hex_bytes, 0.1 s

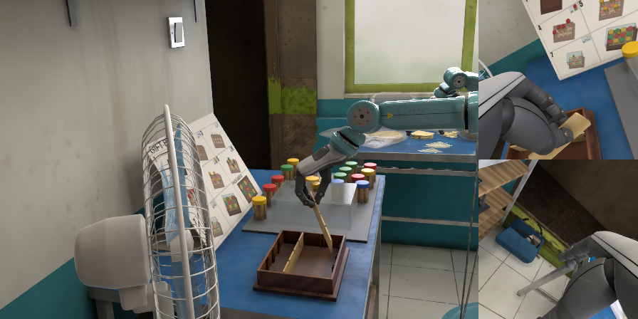R 680 431 1720, 5 100 -3, -91 6 41, 96, tips 15 -12 123, 21 106 124, 4 106 125. L 144 389 988, -1 99 15, 100 0 7, 0, tips 15 -39 124, 21 -52 125, 4 -53 125. Base. Camera 1300, -2 28 96, 100 6 0

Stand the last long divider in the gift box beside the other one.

8008008008008008000008008008008008008008008008007B68168098247B98D8FFF800800800800800800800800800800800800
